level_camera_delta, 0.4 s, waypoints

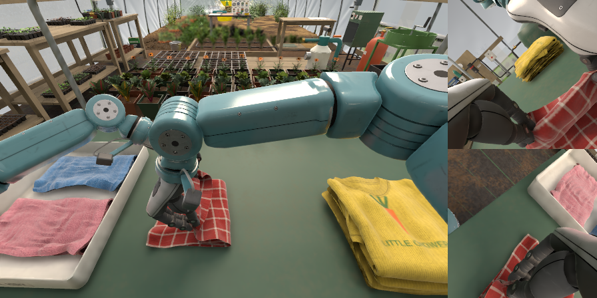R -70 365 200, 43 90 0, -90 43 0, 0, tips 15 36 126, 22 49 125, 6 50 126. L -83 353 332, 30 95 0, -95 30 -1, 0, tips 13 -45 125, 22 -56 127, 3 -45 124. Base. Head 0 40. Camera 451, 0 64 77, 100 0 0

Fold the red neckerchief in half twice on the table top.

R473527498500500488500t505537482i496480489m499487493 L469533498500500493500t506464482i496529486m502507495 B500500500
